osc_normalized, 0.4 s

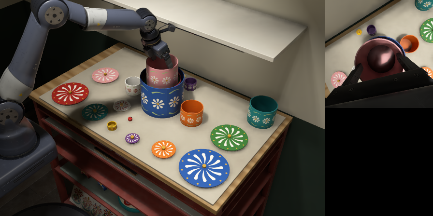R 626 -220 222, 34 -8 -94, -22 -98 0, 100. Base. Camera -367 -1011 1038, 60 48 -64, 62 -78 0

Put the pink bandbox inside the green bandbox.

[0.006, 0.002, -0.443, 0.000, 0.000, 0.000, -0.86, 0.000, 0.000, 0.000]
